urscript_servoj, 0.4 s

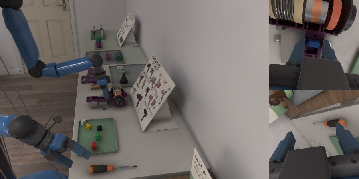R joints 29 -9 119 27 -75 71, 486 -328 164, 68 13 -72, -73 21 -65, 94. L joints 9 3 99 0 -90 0, 497 283 71, 21 3 -98, 17 -99 0, 40. Torso joints 793. Base. Camera 711 -944 802, -3 87 -49, 100 4 1
servoj([0.5072, -0.1601, 2.0749, 0.4771, -1.3101, 1.2427]) # right
rq_move(0) # right
servoj([0.1623, 0.0565, 1.7322, 0.0018, -1.5789, 0.0081]) # left
rq_move(147) # left
set_torso([0.793])
set_base([0.000, 0.000, 0.0000])

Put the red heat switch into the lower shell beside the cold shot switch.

servoj([0.5084, -0.1592, 2.0735, 0.4779, -1.3105, 1.2417]) # right
servoj([0.0503, 0.0522, 1.8232, 0.0025, -1.6643, 0.0037]) # left
set_base([0.000, 0.000, -0.0001])
